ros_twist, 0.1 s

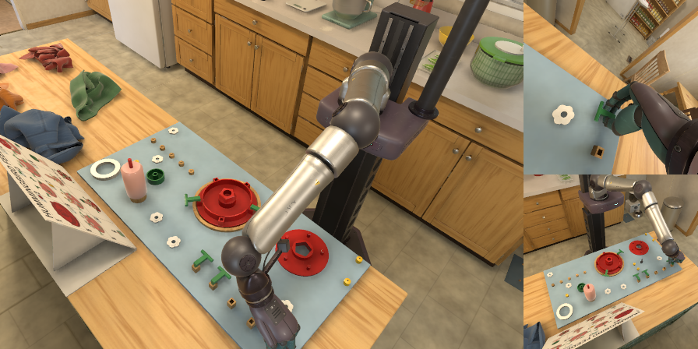R 690 208 46, 0 0 -100, 5 100 0, 7, tips 15 35 124, 24 56 125, 6 58 125, -10 40 63, -21 39 57. Base. Camera 987 322 843, -58 -41 -71, -64 76 9

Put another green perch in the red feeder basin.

twist: {linear: {x: -0.009, y: -0.013, z: 0.105}, angular: {x: 0.00, y: 0.01, z: -0.13}}
gripper: {position: 0.000}
thumb: {thumb_x: 0.000, thumb_y: 0.000, thumb_z: 0.000}
index: {index_x: 0.000, index_y: 0.000, index_z: 0.000}
middle: {middle_x: 0.000, middle_y: 0.000, middle_z: 0.000}
ring: {ring_x: 0.000, ring_y: 0.000, ring_z: 0.000}
little: {little_x: -0.003, little_y: 0.001, little_z: -0.011}
cmd_vel: {linear: {x: 0.000, y: 0.000}, angular: {z: 0.00}}
